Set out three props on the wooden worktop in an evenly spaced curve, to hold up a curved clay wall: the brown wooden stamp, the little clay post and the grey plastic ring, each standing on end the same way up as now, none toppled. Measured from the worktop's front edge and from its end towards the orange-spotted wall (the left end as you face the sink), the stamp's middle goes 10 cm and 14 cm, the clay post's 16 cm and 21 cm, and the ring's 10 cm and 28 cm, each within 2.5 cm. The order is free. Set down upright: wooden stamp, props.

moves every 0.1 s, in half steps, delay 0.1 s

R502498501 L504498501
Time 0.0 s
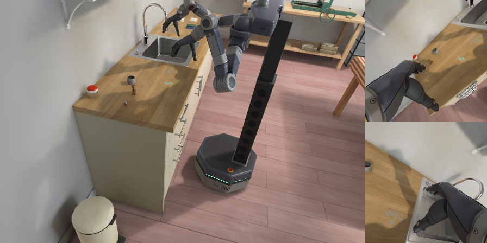C540 R490657679500600500409500541096t515488623i521606624m504606625r487607622l472604602e567643713 L513644561500600500591500459096t515512623i521394624m504394625r487393622l472396602e565657519

hold
L502498501i501500500r500511501l500502501
Li502500500m501500500r500542494l502524507
Li502500500m502500500r502563467l506554496
Lr503549448l507560468
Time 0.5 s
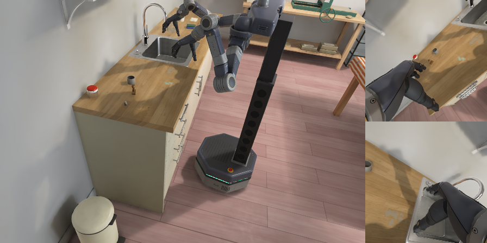C540 R490656679500600500409500541096t515488623i521606624m504606625r487607622l472604602e567643713 L513644561500600500591500460096t515512623i523395624m505394625r488439612l474425609e565657519

Lr502522458l505537455
Ll501510466
Ll500500486
R504500501 Lt500499500i500502501m500501500r500499495l500499494
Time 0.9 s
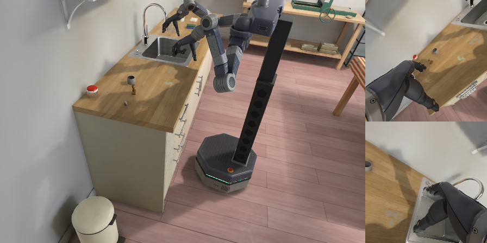C540 R490656679500600500409500541096t515488623i521606624m504606625r487607622l472604602e567643713 L513644561500600500591500460096t515512623i523394624m506394625r490461571l478462563e565657519

L501504504501498502500t500491501i500512501m500509500
L500514506500496506500t500489501i500514501m500512500e513512502
L495528512501490510500t500486501i501511500m500512500e534520501
L489544518500484515500t500488500i501510500m500512500e551528502
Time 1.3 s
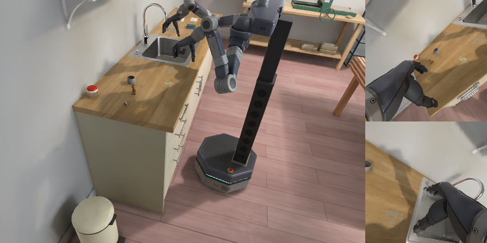C540 R490657679500600500409500541096t515488623i521606624m504606625r487607622l472604602e567644713 L512647562497600500592503462082t515502624i523408626m506404625r490460566l478461560e566658519

L484558523499482519500t500487500i500511500m500512500e553548518
L481568528500480523500t500487500i500511500m500512500
L478572531501476527500t500488500i500510500m500512500
L478574531501476527500t500497500i500501500m500501500r500500499
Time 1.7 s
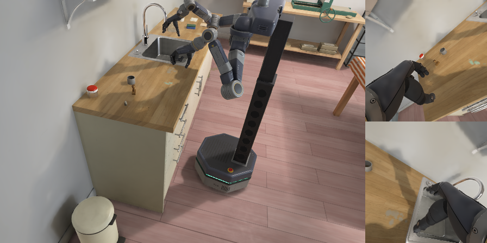C540 R491657679500600500409500541096t515488623i521606624m504606625r487607622l472604602e567643713 L506663568480598499596519479048t515485624i524422626m506421625r490460566l478461560e580674528

L481564528502480522500t500493499i500503499m500503499r500500498l501500498
L486552523501482518500t500502500i500501500m501500500r501500500l501500500
L489546518501484516500t500497500i500505500m500504500r500500499l500500499
L488544516500486515500t500499500i500502500m500503500r500500501l500500501e551550625
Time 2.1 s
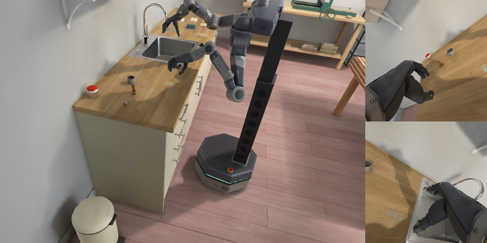C540 R491657679500600500409500541096t515488623i521606624m504606625r487607622l472604602e567643713 L502674573468595497594532491044t515482624i524424625m506423625r490460566l479461559e590688544

L480542516500486513500t500494500i500502500r499500500l500499500e539532599
R502498501 L473542520499486511500t500499500i500499500m500501500r500500501l500500501e530508537
L470544519500488508500t500501500
L461540516501490504500
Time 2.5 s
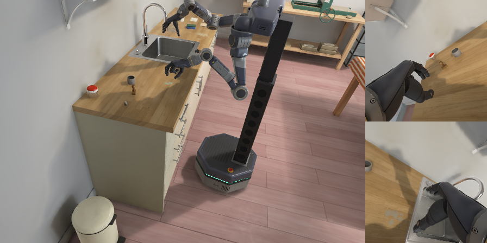C540 R491657679500600500409500541096t515488623i521606624m504606625r487607622l472604602e567643713 L496683577460591493591541501038t515479624i524426625m506425625r490460566l479461560e599695563

L450532513503492497500
L444528514504494493500
L446526514503496489500e430502674
L447516511502500487500e419482642
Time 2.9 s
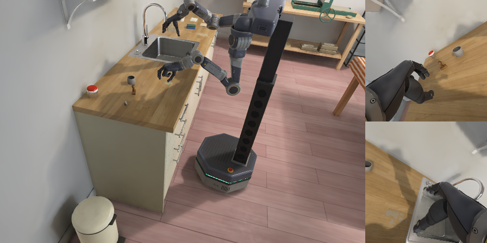C540 R490656679500600500409500541096t515488623i521606624m504606625r487607622l472604602e567643713 L484691579463593493592537508040t515480624i524425625m506425625r490460566l478461560e593698582

L445506505503500489500e413474596
L438508503502500487500e411470566
L422516504503498482500
L406518506504498478500
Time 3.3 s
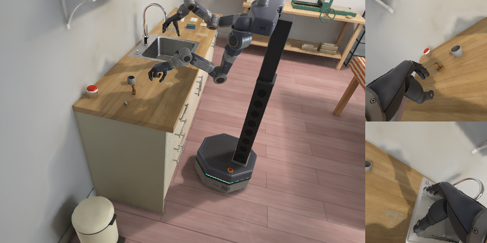C540 R491656679500600500409500541096t515488623i521606624m504606625r487607622l472604602e567643713 L471694581474596495596527508040t515481624i524425625m506425625r490460566l478461560e574693606

L399518511505498476500
L401518510506498477500
L413516509505498480500
L429514506504498484500
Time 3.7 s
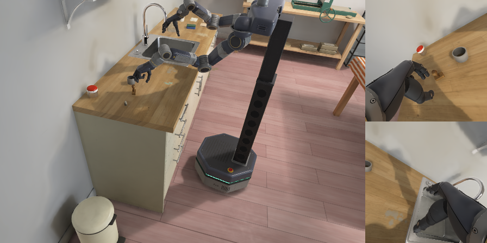C540 R490657679500600500409500541096t515488623i521606624m504606625r487607622l472604602e567643713 L447699583494600499599506510040t515481624i524425625m506425625r490460566l478461560e543675613

L454508505502498491500
L474506505501498496500
L491504505501500498500
hold
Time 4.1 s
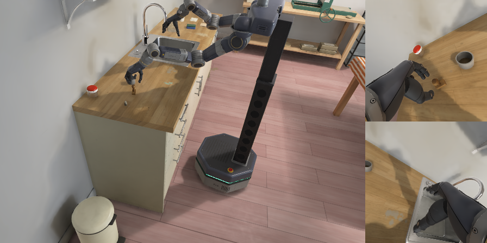C540 R491656679500600500409500541096t515488623i521606624m504606625r487607622l472604602e567643713 L439701584500600499599500511040t515481624i524425625m506425625r490460566l478461560e536670611

hold
hold
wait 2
L505498503
hold
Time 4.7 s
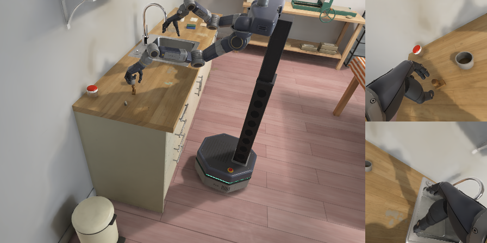C540 R491657679500600500409500541096t515488623i521606624m504606625r487607622l472604602e567643713 L439701584500600500599500511040t515481624i524425625m506425625r490460566l478461560e536669611

hold
hold
L499506502
L493516506
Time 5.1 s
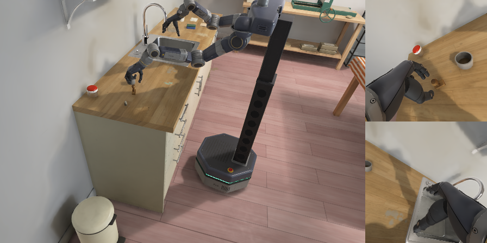C540 R491656679500600500409500541096t515488623i521606624m504606625r487607622l472604602e567643713 L439701584500600500599500511040t515481624i524425625m506425625r490460566l478461560e536669611

L490530507
L491542505
L497548503e501504496
L501544502t500497500i500503500m500503500
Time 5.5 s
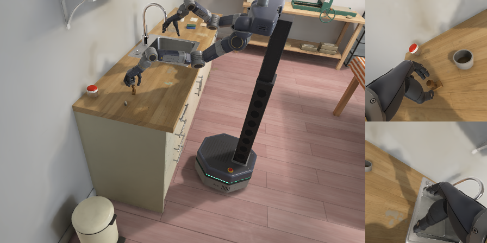C540 R490657679500600500409500541096t515488623i521606624m504606625r487607622l472604602e567643713 L437710585500600500599500511040t515481624i524425625m506425625r490460566l478461560e536670609

L502532501t500496500i500502500m500502500r500500499l500500499
L504522499t500498500i500503500m500502500r499500500
Lt500497500m500501500r500500499
Lt500501500i500501500m501500500r500500501l501500500
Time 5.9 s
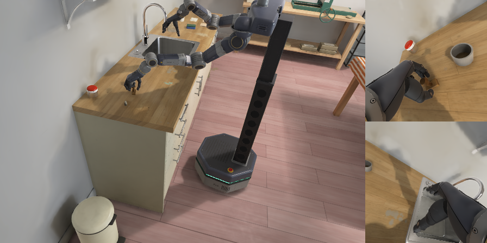C540 R491657679500600500409500541096t515488623i521606624m504606625r487607622l472604602e567643713 L437716585500600500599500511034t515477624i524428625m506428625r490460566l478461559e537672609

Lt500501500m500501500
L502498501t500496500i500505500m500505500
Lt500496500
Lt500496500i500505500m500505500
Lt500496500i500505500m500505500r500500499
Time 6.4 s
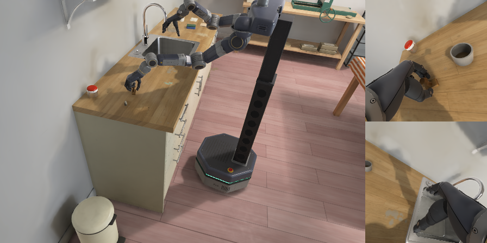C540 R491657679500600500409500541096t515488623i521606624m504606625r487607622l472604602e567643713 L437716585500600500599500511026t515474624i524434625m506433625r490460567l479461559e537672609

Li500505500m500505500
Lt500496500i500506500m500505500
Lt500496500i500506500m500505500
Lt500496500i500506500m500505500
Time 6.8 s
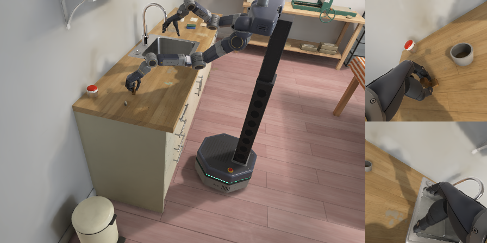C540 R491657679500600500409500541096t515488623i521606624m504606625r487607622l472604602e567643713 L437716585500600500599500511014t515469624i524440626m506439625r490460566l479461559e537672609

Lt500496500i500506500m500505500
Lt500496500i500506500m500505500
Lt500496500i500506500m500505500
Lt500501500i499501499m500505500
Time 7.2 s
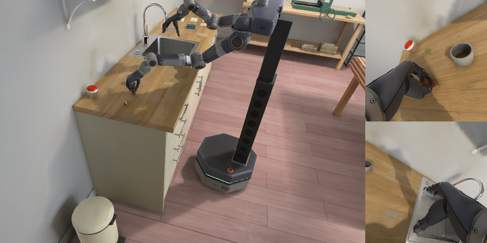C540 R491656679500600500409500541096t515488623i521606624m504606625r487607622l472604602e567643713 L437716585500600500599500511007t515467625i525446627m506445626r490460566l479461559e537672609

Lt500495498i499504498m500501499
Lt501490497i499505498m500501498r500500497l500500498
Lt501492498i499503499
Lt501494499i499503499r500500497l500500497
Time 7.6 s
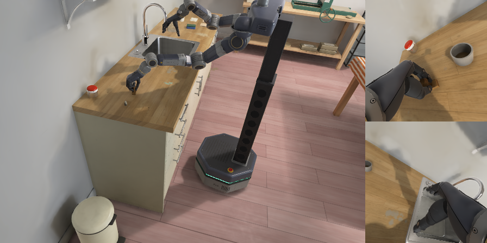C540 R490657679500600500409500541096t515488623i521606624m504606625r487607622l472604602e567643713 L437716585500600500599500511005t515466624i525447626m506445625r490460564l479461558e537672609

Lr500499497
Ll500499498
hold
Lr500499499l500499499
Li499504499r500499499
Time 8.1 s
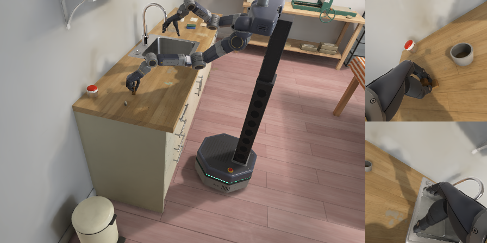C540 R491657679500600500409500541096t515488623i521606624m504606625r487607622l472604602e567643713 L437716585500600500599500511005t515466625i524446626m506445625r490459561l478460555e537672609

L502496499
hold
Lt501494498r500500499l500500499
hold
Lt501493498
L504496501
L504486501
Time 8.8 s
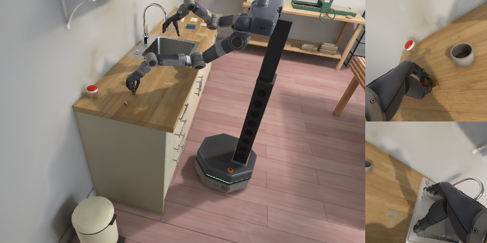C540 R490657679500600500409500541096t515488623i521606624m504606625r487607622l472604602e567643713 L437716585500600500599500511005t515466624i524447626m506445625r490459559l478460554e537672609

L506472498r500499499
L516456489
L533448478500498500500m500503499l501499499
L557464459500494500500
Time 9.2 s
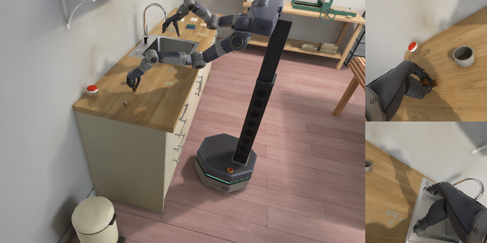C540 R490657679500600500409500541096t515488623i521606624m504606625r487607622l472604602e567643713 L439709584500600500599500511005t515466624i524447626m506445625r490458559l478460554e537671609

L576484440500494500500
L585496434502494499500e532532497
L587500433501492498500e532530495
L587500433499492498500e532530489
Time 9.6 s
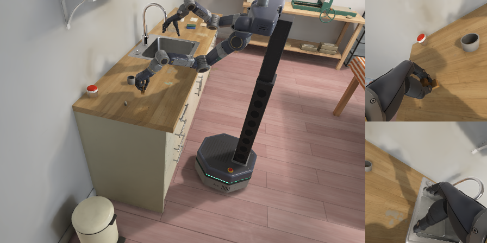C540 R491656679500600500409500541096t515488623i521606624m504606625r487607622l472604602e567643713 L457706569500600500599500517005t515466624i524447626m507445625r490458558l479459553e546679609

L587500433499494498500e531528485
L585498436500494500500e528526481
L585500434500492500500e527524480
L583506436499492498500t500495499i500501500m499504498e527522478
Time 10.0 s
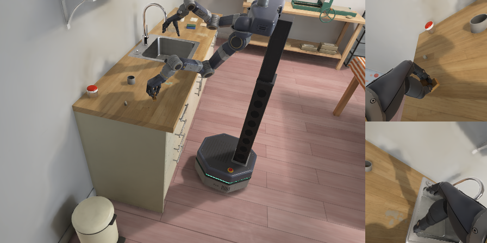C540 R491657679500600500409500541096t515488623i521606624m504606625r487607622l472604602e567643713 L474706556499600500598501521004t516465624i524449625m507444626r490458558l479459553e551684606

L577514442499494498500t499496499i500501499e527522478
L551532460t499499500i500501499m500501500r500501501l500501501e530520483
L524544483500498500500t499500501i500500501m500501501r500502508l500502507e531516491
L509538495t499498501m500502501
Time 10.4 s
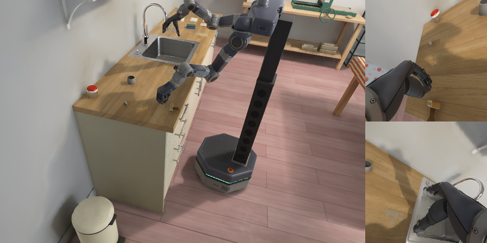C540 R491656679500600500409500541096t515488623i521606624m504606625r487607622l472604602e567643713 L487712545500600500597500525000t515461624i524450625m506448624r491459561l479460555e560690601

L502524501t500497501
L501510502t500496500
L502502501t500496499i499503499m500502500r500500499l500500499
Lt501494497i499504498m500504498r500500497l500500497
